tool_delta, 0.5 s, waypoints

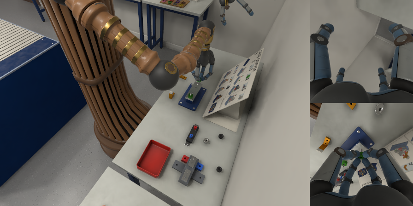R 264 729 784, 5 98 -17, 86 -12 -49, 16, tips 0 -19 176, 18 1 176, 0 17 176, -17 0 176. L 508 488 1150, 68 70 21, -62 70 -35, 195, tips 0 110 179, 110 0 179, 0 -110 179, -110 0 179. Base. Camera 845, 0 78 63, 100 0 0

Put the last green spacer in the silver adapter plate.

R502498498489487500485t500504498i491499496m500492496r510500495 L500500501500500499500 B500500500
